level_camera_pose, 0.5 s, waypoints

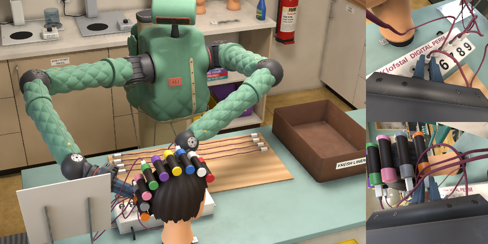R -154 1022 1245, 92 27 -29, -31 95 -10, 12. L -56 1130 1357, -35 63 -69, -89 0 45, 12. Base. Camera 1210, 0 52 85, 100 0 0
R462755561592527471469595490012 L486782589465563431411500545012 B500500500

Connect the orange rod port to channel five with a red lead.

R462756560592527470469595490000 L486785589465564432411500545000
